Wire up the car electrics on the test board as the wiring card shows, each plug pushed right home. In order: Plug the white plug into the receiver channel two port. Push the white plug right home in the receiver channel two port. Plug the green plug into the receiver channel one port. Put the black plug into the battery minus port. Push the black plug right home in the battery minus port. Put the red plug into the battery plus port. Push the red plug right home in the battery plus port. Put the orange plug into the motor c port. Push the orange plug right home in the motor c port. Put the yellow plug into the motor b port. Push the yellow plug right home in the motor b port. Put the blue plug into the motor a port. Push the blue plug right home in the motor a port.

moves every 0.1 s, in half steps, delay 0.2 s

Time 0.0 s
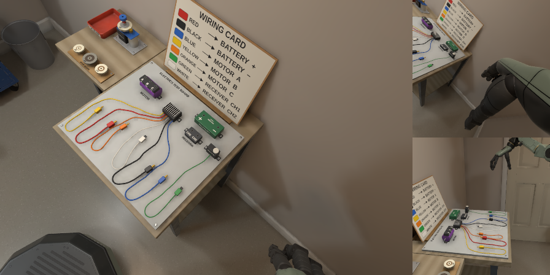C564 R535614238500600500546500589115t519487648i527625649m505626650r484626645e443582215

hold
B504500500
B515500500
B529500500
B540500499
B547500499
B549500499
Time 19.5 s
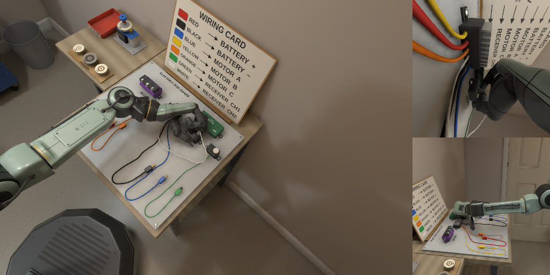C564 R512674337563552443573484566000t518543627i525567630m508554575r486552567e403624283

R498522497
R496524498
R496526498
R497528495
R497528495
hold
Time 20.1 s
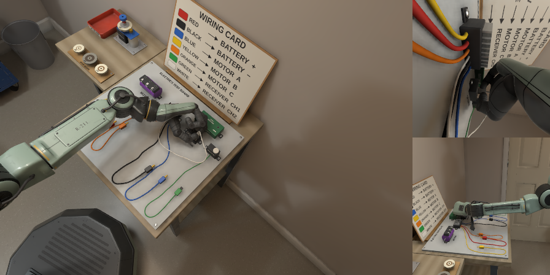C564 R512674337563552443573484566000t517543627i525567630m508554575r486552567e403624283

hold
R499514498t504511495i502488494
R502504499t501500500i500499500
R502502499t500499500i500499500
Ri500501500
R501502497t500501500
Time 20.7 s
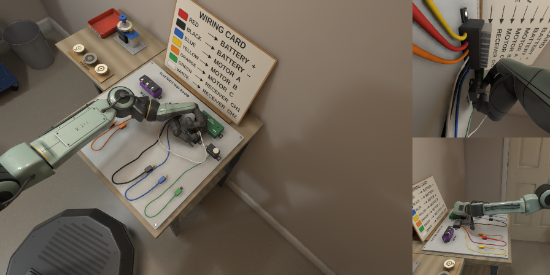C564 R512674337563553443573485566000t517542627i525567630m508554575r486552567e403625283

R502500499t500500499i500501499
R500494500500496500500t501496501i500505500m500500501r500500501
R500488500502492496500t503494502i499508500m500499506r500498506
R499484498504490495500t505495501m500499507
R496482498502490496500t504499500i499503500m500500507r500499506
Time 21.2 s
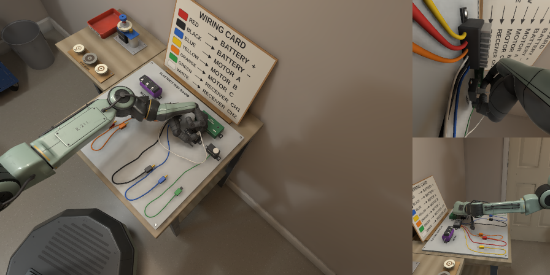C564 R512674337563552443572485567004t517539627i524570630m508554576r486552567e402625282

R497482499502490496500t502502500m499500507r501499506
R498484501502490496500m499499506r501499506
R500490500t501502500m500500503
Rm500500502
Rr500500501
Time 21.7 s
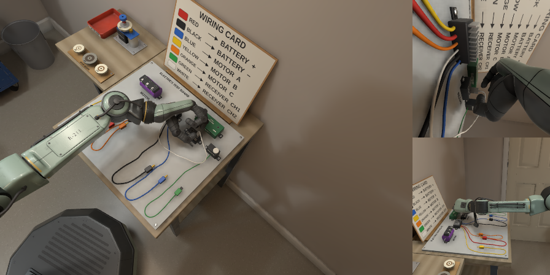C564 R512669337571551451565481574009t521536628i523576630m508553587r487549578e398627276

hold
Ri500499500m500500501
R498502501t500503500i501496500
R497504499
Rt500503500i500495500
R500502500i500496500
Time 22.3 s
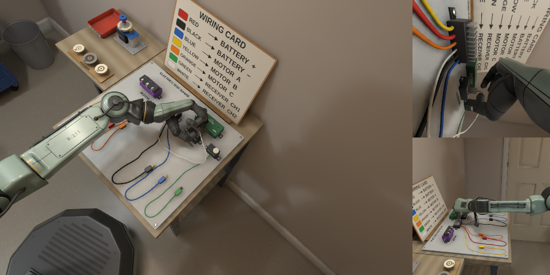C564 R512669337571551451565481574005t522539628i524574630m508552590r487549580e398627276

Rt500502500i500495500
Rt500503500i501495500
Rt500503500i501495500
R500502500t500499500i501495500
R500504500t500502499i500499499
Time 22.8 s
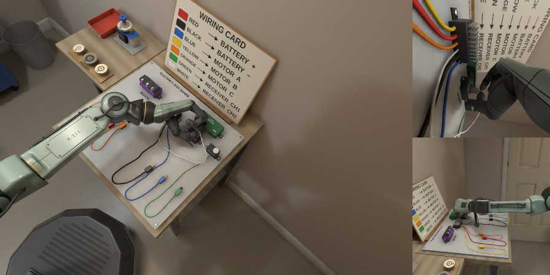C564 R512669337571551451565481574000t522542629i525567631m508552590r487549580e398627276

R500506500t501511495i501492495m500500497r500500498
R499510498t502519490i503485490m500500496r500500496
R499514498t503519490m500500496
R499520498t503520489i504483490m500500496r500500496
R499526498t503522487i504481488m500500496r500500497
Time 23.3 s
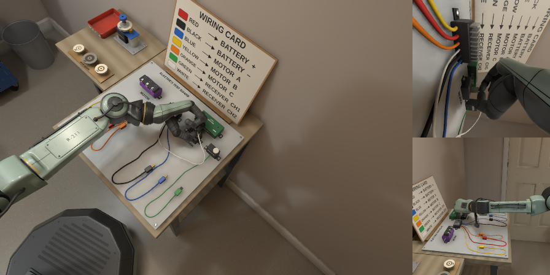C564 R512669337571551451565480574000t522544628i525563629m508553586r487549577e398627276

R501530497t504523486i505480487m500500496r500500497
R501532494t504523485i505479486m500500496r500501497
Rm500500496r500501497
hold
Rm500501497r500501497
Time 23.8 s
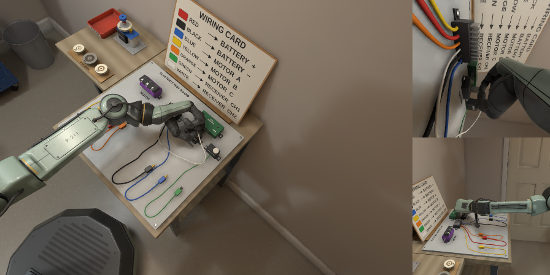C564 R511669337572551452564479574000t522545628i525563629m508553580r487549571e398627276

hold
R502528496t504523486
R502516499t503516490i503487491m500500502r500499502
R500502500t501501497i500503498m500496505r500499506
R501500502t500490501i498514501m500499511r500497508
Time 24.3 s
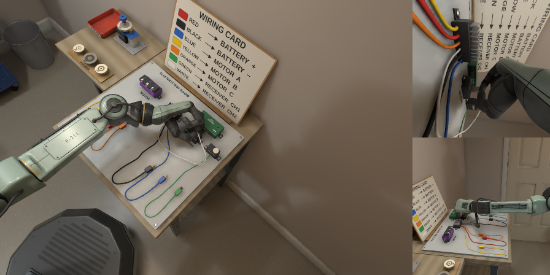C564 R511669337571551452564479574000t522546629i525563629m508554576r487550568e398628276

R499498503t500487503i498516502r500498508
R498494501t500489501i498513502m500501506r500500506
R496494501t500496500i500504501m500500503
R486490507t500500499m500500502
R471484518i500498500
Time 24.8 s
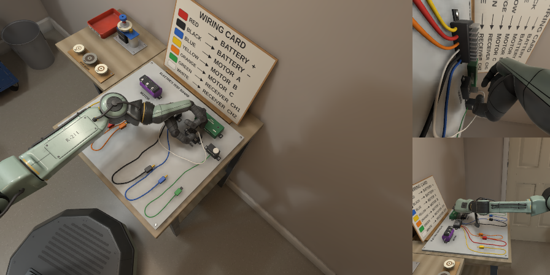C564 R511669337571551451565480574013t522534629i523580630m508552588r487548579e398628276

R449470528
R431460533503502501500
R429460525517514500500
R439464511532528497500
R448468495539536497500
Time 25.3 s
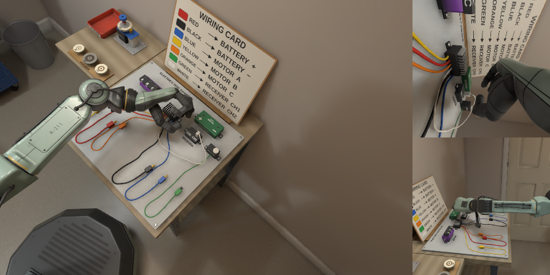C564 R498661343570552452566478572012t522534629i523578631m508552590r487549580e393629275

R453470481540538499500
R461474464540538499500
R469478448540538499500
R481484438540538499500
R490490434540538499500
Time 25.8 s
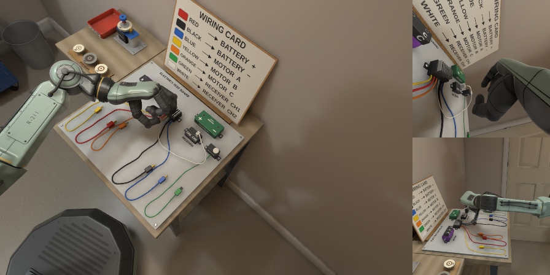C564 R484654338555570454583457535012t522534629i523578631m508552590r487549580e389629274

R497496432539538500500
R498498431540538499500
R503502430540540499500
R507504429539538500500
R511508432538538498500
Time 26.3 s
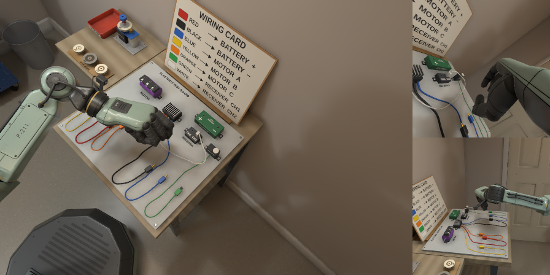C564 R481653321542585469587452486012t522534629i523578631m508552590r487549580e386631267

R511514432539538497500
R512516433539538497500
R512520436539536497500
R515528441540536499500
R516534443539536500500
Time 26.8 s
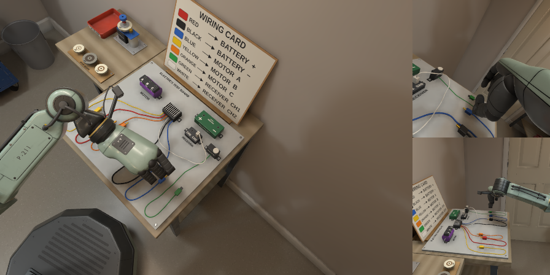C564 R484656303536593490572466440012t522534629i523578631m508552590r487549580e385632260

R516542453538536498500
R515550463538536498500
R512552475530528498500
R508548490520520498500
R503528498509510499500
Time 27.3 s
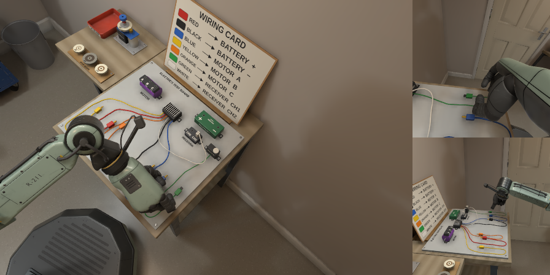C564 R489668291537592514546495412012t522534629i523578631m508552590r487549580e383632256

R500508500
R500500500500500500500
hold
R500498500500498500500
R504498495500486500500
R508496490500472500500
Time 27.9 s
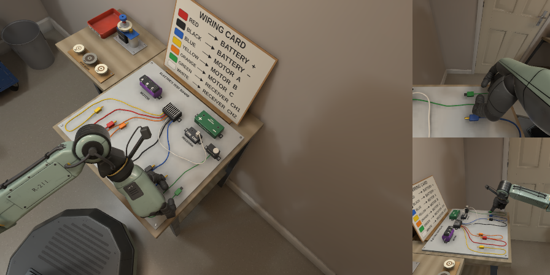C564 R489673290539591517540500408012t522534629i523578631m508552590r487549580e383632256

R506496488500460500500
R506498491500454500500
R508502490500458500500
R508504490499464498500
R505502494501478497500
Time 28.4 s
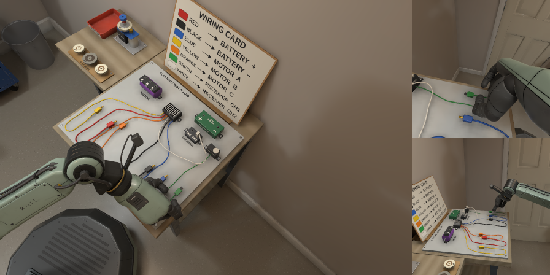C564 R491673289531591527565501424012t522534629i523578631m508552590r487549580e376633251

hold
hold
hold
R510508510500502500500
R519518521
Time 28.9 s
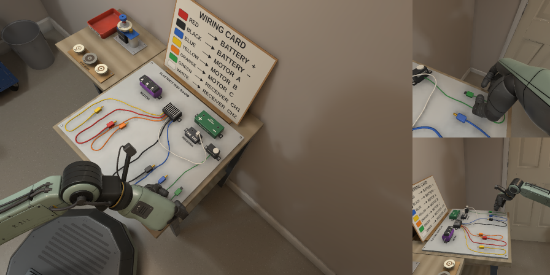C564 R492673287527591533577500436012t522534629i523578631m508552590r487549580e373632250

R520526522
R514530517500502500500
R506526508
R501520502
R500510500
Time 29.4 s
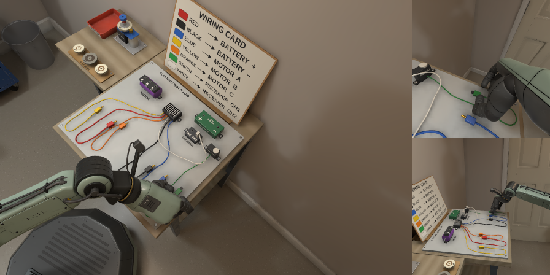C564 R496678292527591532576500435012t522534629i523578631m508552590r487549580e377633252

R500504500
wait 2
Rt499502500i500497500
Rt500504500i501495500
hold
Rt500503500i501495500
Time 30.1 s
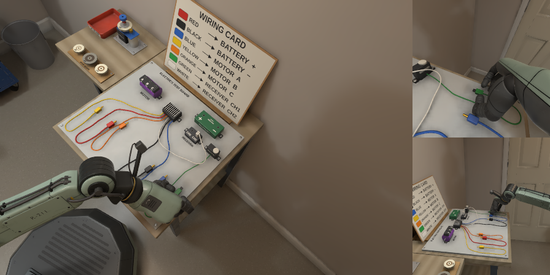C564 R496681292528591532576500435011t523535628i523577630m508552590r487549580e378633252

Ri500495500
Rt499502500i500495500
Rt499503500i500495500
Ri500498500
Rt500502499i501498498m500500499r500500499
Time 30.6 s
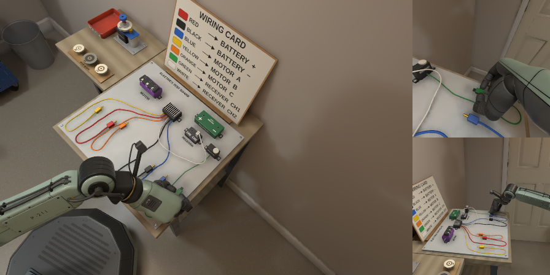C564 R496681292528591532576500435003t523539628i524569630m508552590r487549580e378633252

Rt500506497i501494496m500500496r500500496
Rt501509496i502491495
Rm500500496r500500496
R499496498t501509497i502490496m500500496r500500497
R498488501m500500496r500500497
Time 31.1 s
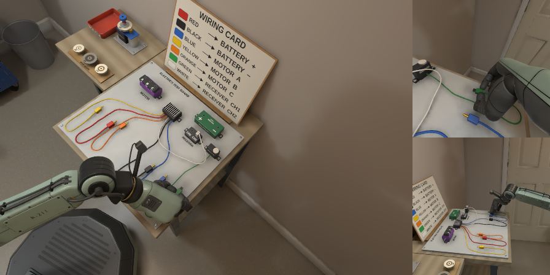C564 R496681292528591532576500435001t523540627i525568630m508552586r487549577e378633252

R493480507500502500500t500506498i500493497m500500496r500500497
R485474513503506498500t500504499i500496498m500500496r500501497
R471476525505512494500m500500496r500501497
R456484538507516493500r500501497
R455496541509518492500t501505498i501495497m500501498
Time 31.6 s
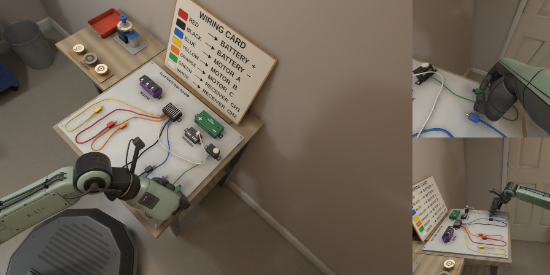C564 R494677293529590532574500433001t522540628i525567631m508552580r487549572e377633251

R464510532507516493500t501506497i501494496r499501498
R478514520505508497500t501507497i501493496m500501499r499502499
R491508508i501494496m500501499r500502499
Rt501504499i501496498
R500500500
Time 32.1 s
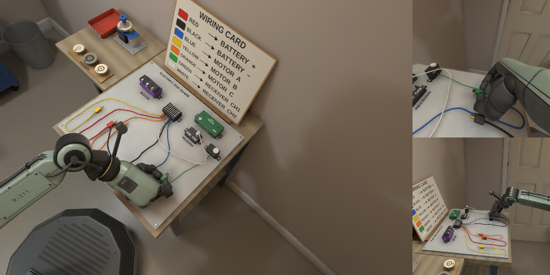C564 R484676302540586533564500423001t523540628i525567631m508553576r486551568e374632249

R500500500500500500500
hold
hold
R500502500t500503499i500497498r500499500
R503504501t500502499m500499502r500499501
R503508501i500498498m500499503r500499503
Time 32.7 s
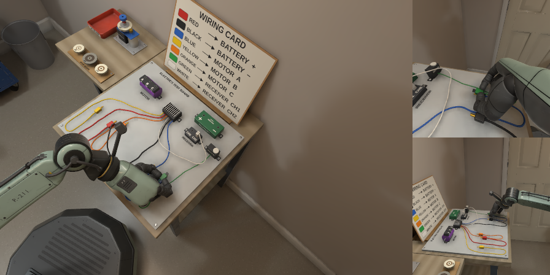C564 R484677302539586533564500423002t523540628i525567631m508554576r487552567e374632249

R500510500i500498499m500499504r500499503
R499510498m500500503r500499503
R499510498m500500503r500499502
R499512498
R500510500
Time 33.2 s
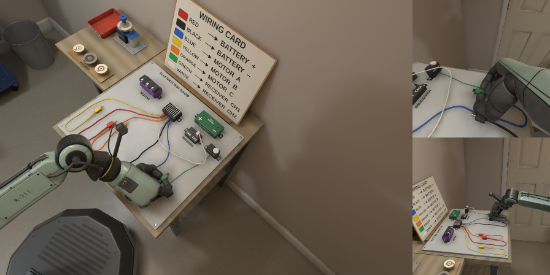C564 R485678302540586533564500424002t523540628i525568631m508553580r487550571e374632249

R499510498
hold
hold
R500504500
hold
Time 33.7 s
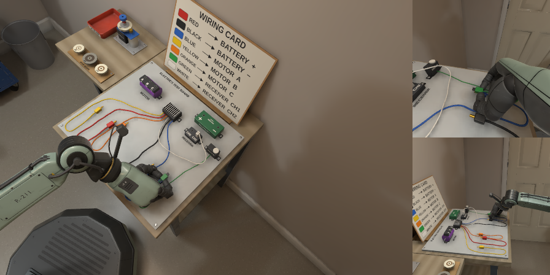C564 R485680302539586533564500423002t523540628i525568631m508553582r487550572e374632249

hold
R500496500
R500490500
R500486500
R500484500
hold
R500496500
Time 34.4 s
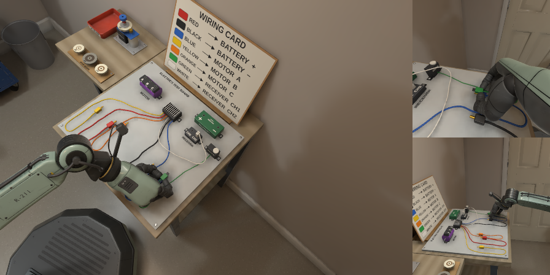C564 R485678302539586533564500423002t523540628i524568631m508553582r487550572e374632249

hold
hold
R498484501498500501500t500503499i501496498m500500501r500500501
R499466506493496500500t500507498i501493497
R502454513478486500500t501511496i502489495m500500498r500500499
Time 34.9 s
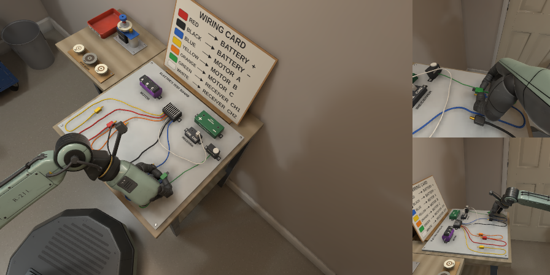C564 R484676302539586533564500423002t523540628i524568631m508553582r487550572e374632249

R502448520464476501500t501511495i502489494m500500496r500501497
R502450528457470501500t501511495i502488493
R502452535456470499500t502513495i503487493m500501497r500501497
R504458541456470499500t502512495i503488494m500501497
R506464547457470501500i502489494r500501498
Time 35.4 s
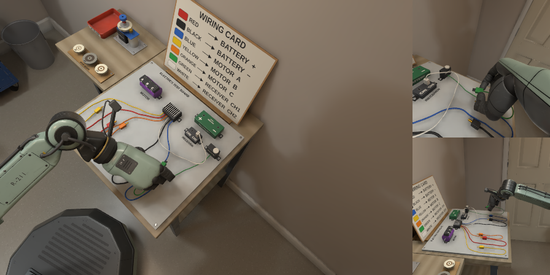C564 R485663307535593514578480440000t522541628i525567631m508553578r487551570e378633253

R508470550457470501500
R510476554456470499500
R512482555457470501500
R513488557457468501500
R517496556457468501500
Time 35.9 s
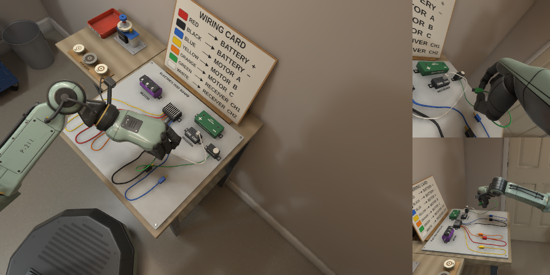C564 R487654319535592484590462478000t522541629i527566631m508554576r487552567e386632263

R520502554457470501500t503514493i501487492
R522508553457470501500t503517492i501485491
R525514551458470500500t503519490i498483489
R528520544458470500500t505520489i497481487
R529528538457468501500t505522487i503478485
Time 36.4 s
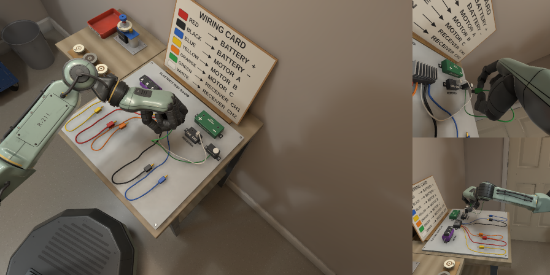C564 R492654333543579457590462522000t521542628i528566631m508554576r487552567e393629275

R533534533457468501500t505523487
R534538525458470500500t505523487
R535544515466474500500
R533544506474478501500
R527538496486486500500
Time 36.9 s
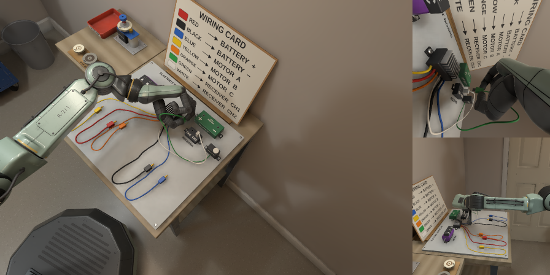C564 R502662342558557442578480559000t522542628i525567631m508554576r487552567e398626283

R520528491t504523487i505477484
R510516493t503522489i504478486
R503506498t503518492i504482489m500501498r500501499
Rt503514494i503485492r499501498
Rt503511495i503488493
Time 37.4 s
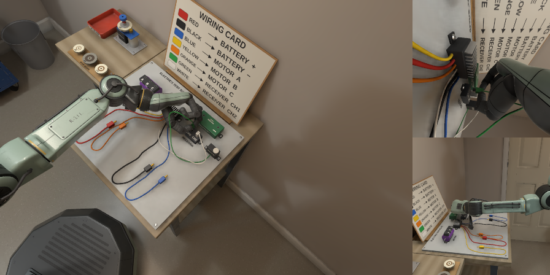C564 R508669342563552442573486566000t521542628i525567631m508554576r487552567e401624284

Rr500499500
R501502497i502487493m500499501
R502506496
R502508496
R502510499
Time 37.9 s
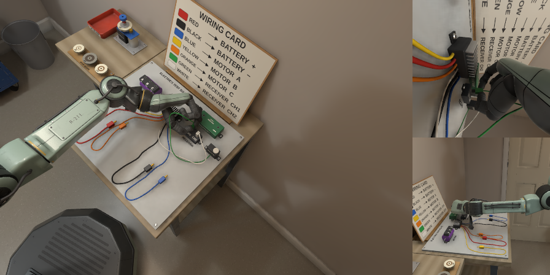C564 R508670341563552442573486566000t521542628i528567632m508554574r486552566e401625284

R500510500
R497508499
R497512499t503513494i500485491m500500501r500500501
R498514497t504516493i501483489
R497516495t505518492i501481488
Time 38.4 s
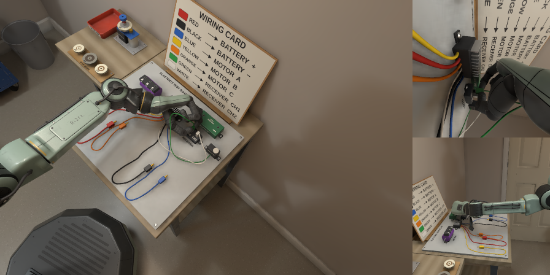C564 R508671341563552442573485566000t520542628i527567632m508554575r486552566e401624284

R495518493t506519491i501479486
R495518493t507521489i504477484
R495520493t508522488i506476483
hold
Rt509520490
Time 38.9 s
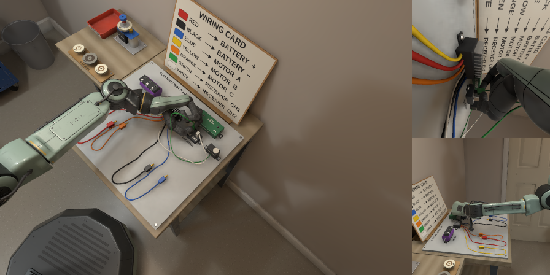C564 R508672341563552443573485566000t516544626i525567631m508554576r486552567e401624284

hold
hold
R495516493
R494520492
R493522490
R493524490
